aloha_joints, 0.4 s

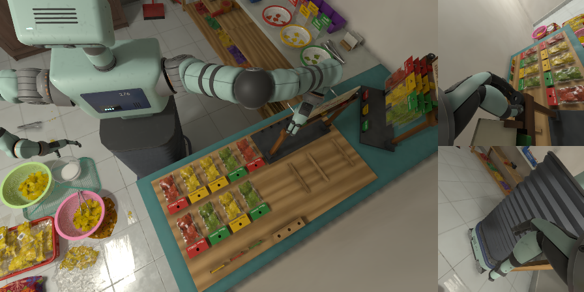R joints -21 96 -44 122 -80 41 41, 63 -378 742, 1 0 -100, -50 87 -1, 81, tips 13 -10 103, 18 89 104, 3 90 105. L joints 126 54 108 96 -60 -126 -105, 256 582 1083, 0 0 -100, -83 55 0, 24, tips 13 -22 104, 18 -60 105, 4 -55 105. Torso joints 249. Base. Camera 580 240 1749, -39 10 -91, 16 99 4
[2.201, 0.943, 1.891, 1.675, -1.048, -2.198, -1.839, 0.29, 0.013, -0.022, 0.104, 0.018, -0.060, 0.105, 0.004, -0.055, 0.105, -0.373, 1.684, -0.767, 2.122, -1.389, 0.709, 0.707, 1.00, 0.013, -0.010, 0.103, 0.018, 0.089, 0.104, 0.003, 0.090, 0.105, 0.249, 0.000, 0.000, 0.000]

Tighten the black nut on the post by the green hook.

[2.187, 0.741, 1.803, 2.048, -0.876, -1.806, -1.512, 0.36, 0.013, -0.019, 0.104, 0.018, -0.063, 0.105, 0.004, -0.058, 0.105, -0.371, 1.682, -0.767, 2.121, -1.390, 0.712, 0.708, 1.00, 0.013, -0.010, 0.103, 0.018, 0.089, 0.104, 0.003, 0.090, 0.105, 0.249, 0.000, 0.000, 0.000]
